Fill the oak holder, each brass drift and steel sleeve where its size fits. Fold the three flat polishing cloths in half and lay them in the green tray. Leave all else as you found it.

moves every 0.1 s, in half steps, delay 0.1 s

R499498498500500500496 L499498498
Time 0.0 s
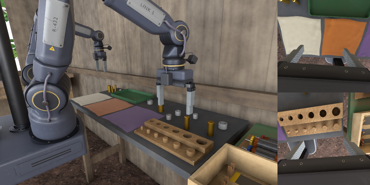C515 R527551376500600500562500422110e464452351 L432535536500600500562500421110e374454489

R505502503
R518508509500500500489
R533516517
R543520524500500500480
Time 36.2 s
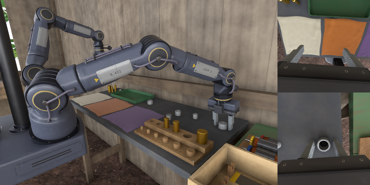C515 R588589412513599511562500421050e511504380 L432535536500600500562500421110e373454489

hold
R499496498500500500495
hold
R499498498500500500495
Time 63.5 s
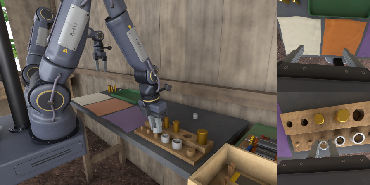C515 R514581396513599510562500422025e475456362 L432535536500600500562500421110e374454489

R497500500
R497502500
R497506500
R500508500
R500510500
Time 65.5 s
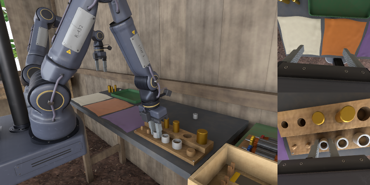C515 R514586396514598511562500421025e480459365 L432535536500600500562500421110e374454489

hold
hold
R496498498
hold
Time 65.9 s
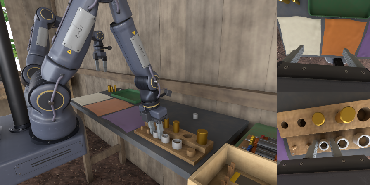C515 R514586396514598511562500422035e480459365 L432535536500600500562500421110e374454489

hold
hold
R499482498
R499464498
R499444498
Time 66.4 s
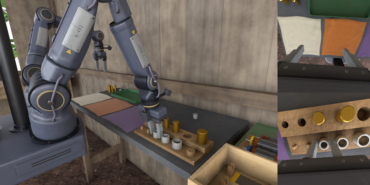C515 R514584396514598511562500422035e477457363 L432535536500600500562500421110e374454489

R501432502
R511428509
R525436521
R545462535
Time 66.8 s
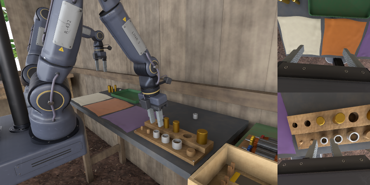C515 R515570397514598511562500421035e469453358 L432535536500600500562500421110e374454489

R559488549500500500503
R566504554
R570504556500500500504
R570504556e556534536
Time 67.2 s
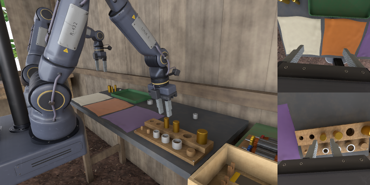C515 R528568408513599511562500422039e478457365 L432535536500600500562500421110e374454489

R567504556
R568504553
R567502556502500499504
R567502556
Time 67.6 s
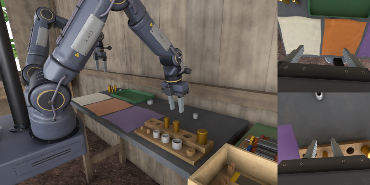C515 R544569421513599511562500421043e488465373 L432535536500600500562500421110e374453489

R569504554
R569504554
R569504554
R566514554
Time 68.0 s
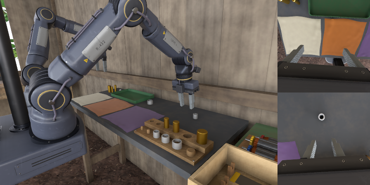C515 R556570431513599511562501421043e496476383 L432535536500600500562500421110e374453489

R559526549
R541538533
R521540516
R509536505
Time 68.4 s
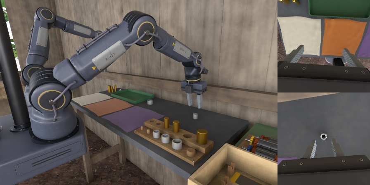C515 R567576440513599511562501421043e502488390 L432535536500600500562500421110e374453489

R503524500
R499512498
hold
hold
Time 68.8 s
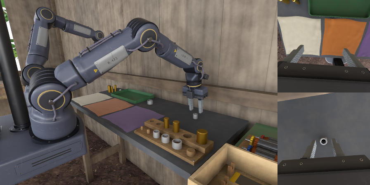C515 R568581441513598511562500421043e503490391 L432535536500600500562500421110e374453489

R499498498
R499500498
R499506498
R497512500
R497520500
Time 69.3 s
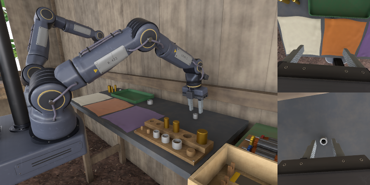C515 R568582441514598511562500421043e503490391 L432535536500600500562500421110e374453489

R497526500
R499528498
R500522500
R499514498
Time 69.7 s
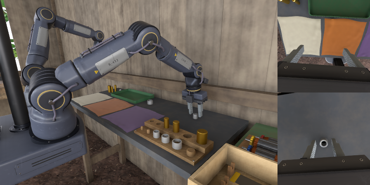C515 R568587441513598511562500421043e505493392 L432535536500600500562500421110e374453489

R497508500
R499504498
hold
R499498498
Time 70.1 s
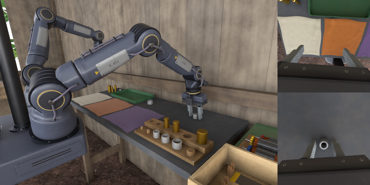C515 R568589441513598511562500421043e505494392 L432535536500600500562500421110e374453489

hold
R497498500500500500495
hold
R499498498
R499498498500500500495
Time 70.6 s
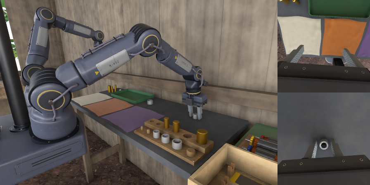C515 R568589441513598511562500421038e505494392 L432535536500600500562500421110e374453489

hold
R499498498500500500495
hold
R499498498500500500495
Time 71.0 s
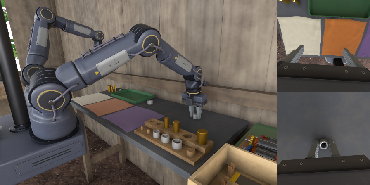C515 R568589441513599511562500421028e505494392 L432535536500600500562500421110e374453489

hold
R499498498500500500495
hold
R499498498500500500495
hold
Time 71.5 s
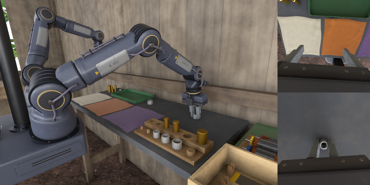C515 R568589441513599511562500421022e505494392 L432535536500600500562500421110e374453489

hold
R497484500
R497466500
R500446500
R499436498
R496424498
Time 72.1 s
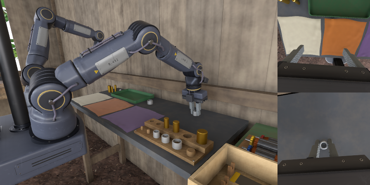C515 R568580441513599511562500421022e503489391 L432535536500600500562500421110e374453489

R488426495
R470442483
R447466468
R433486460
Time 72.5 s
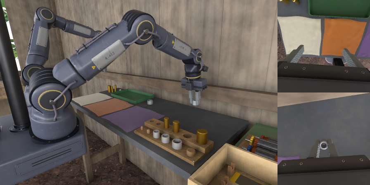C515 R564569439513598511562500421022e498479387 L432535536500600500562500421110e374453489

R429494458
R430498460
R430498460
R429498458
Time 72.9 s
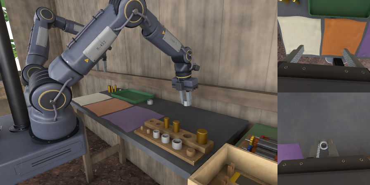C515 R550568430513598511562500421022e490468379 L432535536500600500562500421110e374453489

R429498458
R429498458
R429498458
R430498460
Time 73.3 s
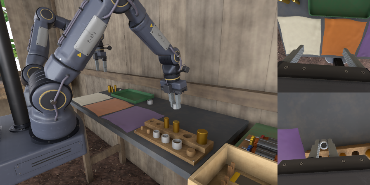C515 R535568422513598511562500421022e482460372 L432535536500600500562500421110e374453489

R429498458
R429498458
R429498458
R427500459
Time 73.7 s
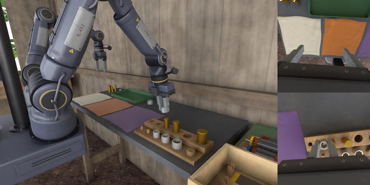C515 R519568412513598511562500421022e473454365 L432535536500600500562500421110e374453489

R431504461
R442522468
R457540473
R474550485e524512516
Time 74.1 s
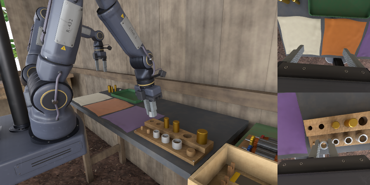C515 R507572405513599511562500421022e469452363 L432535536500600500562500421110e374453489

R491546495e532516523
R499536498e529516522
R499524498
R499510498
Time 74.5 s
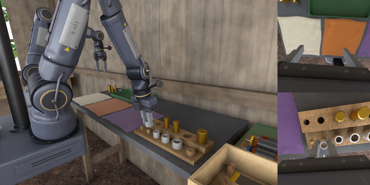C515 R506580405513599511562500421022e474455367 L432535536500600500562500421110e374454489

hold
hold
R500502500
R500504500
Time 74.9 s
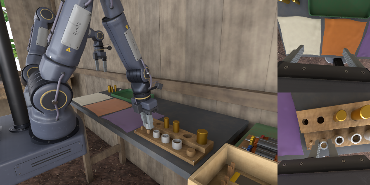C515 R506581405513599511562500421022e475455367 L432535536500600500562500421110e374454489

R500506500
R500508500
R499512498
R499512498
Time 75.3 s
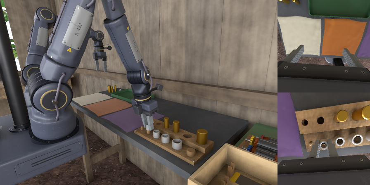C515 R506583405513599511562500421022e476456369 L432535536500600500562500421110e374454489

R500512500
R500512500
R500510500
R500508500
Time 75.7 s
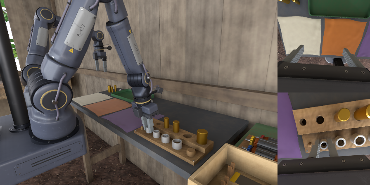C515 R506586405513599511562500421022e478457371 L432535536500600500562500421110e374454489

R500504500
R500502500
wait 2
R500502500500500500510
hold
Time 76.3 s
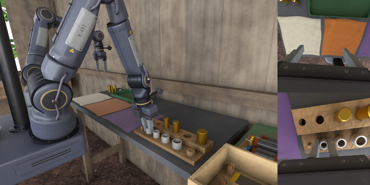C515 R506586405513599511562500421022e478458372 L432535536500600500562500421110e374454489

hold
hold
hold
hold
hold
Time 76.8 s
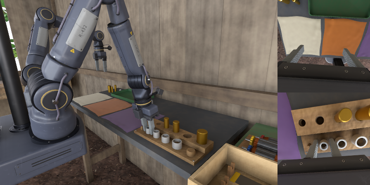C515 R506587405513599511562500421032e479458372 L432535536500600500562500421110e374454489

hold
R499482498
R499462498
R499440498
R498428501
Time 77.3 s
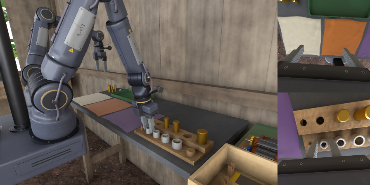C515 R506582405513599511562500421032e474455366 L432535536500600500562500421110e374454489

R500426516
R501432533
R503458560
R507488580
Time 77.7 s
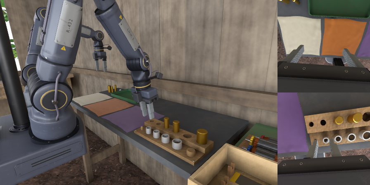C515 R507568409513599511562500421032e467451362 L432535536500600500562500421110e374454489

R507502593
R506504591502500499506
R506502589
R508502590502500499510
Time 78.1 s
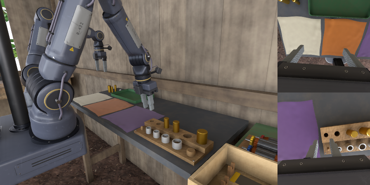C515 R508568428513599511562500421032e473455375 L432535536500600500562500421110e374454489

R508502590500500500500
R506502591500500500513
R508502590
R506502591502500499504
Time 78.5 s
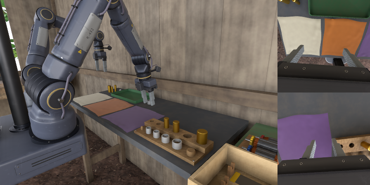C515 R510568447513599510562500421045e477460389 L432535536500600500562500421110e374453489

R506502589
R508502590500500500504
R508502590
R509502589502498499504
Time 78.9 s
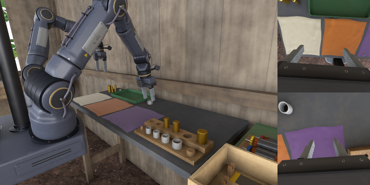C515 R511569467513599510562500421053e479467403 L432535536500600500562500421110e374453489

R506502589
R508502590
R506502591
R508504587
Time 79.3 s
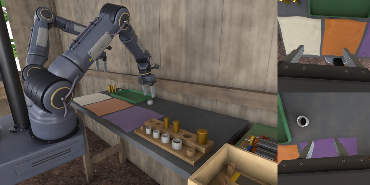C515 R513570486513599511562500422057e479477416 L432535536500600500562500421110e374453489

R508512587
R507522580
R505534556
R503540529
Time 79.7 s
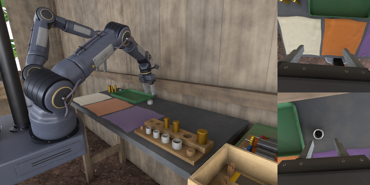C515 R514574503513599510562500422057e478491429 L432535537500600500562500421110e374453489

R502536509
R501526502
R500512497
R500502497
